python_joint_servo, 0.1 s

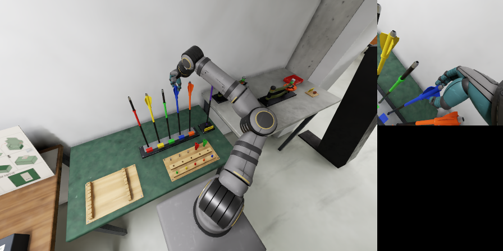R joints 66 69 109 85 -82 71 17, 575 -78 414, 6 0 -100, 99 15 6, 27, tips 12 20 104, 20 60 105, 6 60 106. Torso joints 588. Base. Camera 10 125 824, 59 -28 -76, -43 -90 0
arm.servo_j([1.146, 1.212, 1.904, 1.482, -1.438, 1.242, 0.298])
arm.gripper.move(0.027)
arm.move_thumb(0.012, 0.020, 0.104)
arm.move_index(0.020, 0.060, 0.105)
arm.move_middle(0.006, 0.060, 0.106)
torso.move(0.588)
base.move(0.000, 0.000, 0.000)

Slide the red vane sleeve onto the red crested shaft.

arm.servo_j([1.137, 1.197, 1.913, 1.458, -1.425, 1.257, 0.289])
arm.gripper.move(0.028)
arm.move_thumb(0.012, 0.019, 0.104)
arm.move_index(0.020, 0.059, 0.105)
arm.move_middle(0.006, 0.060, 0.105)
